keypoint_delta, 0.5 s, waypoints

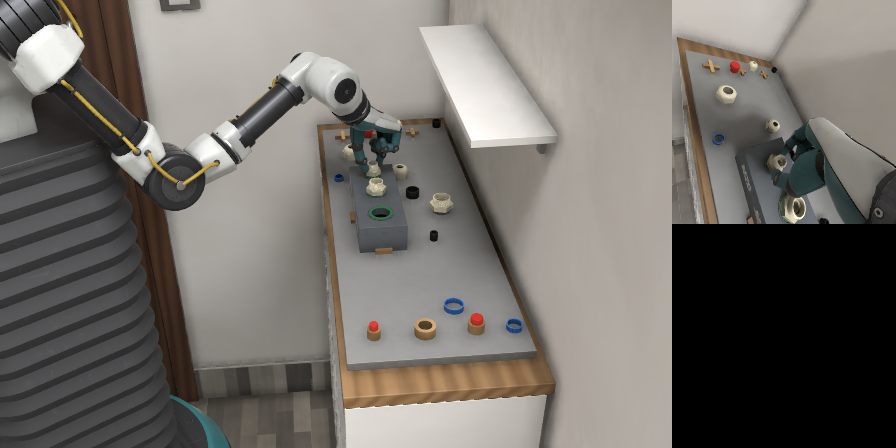R 45 701 1306, 1 100 -1, 73 0 68, 11, tips 15 28 124, 16 66 126, 7 43 73, -10 40 64, -21 38 57. Base. Camera 796, -2 54 84, 100 3 0

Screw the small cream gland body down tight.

R502500500509500506485500496t501514497i501485496m500500499r500500500l500501500 B499500500
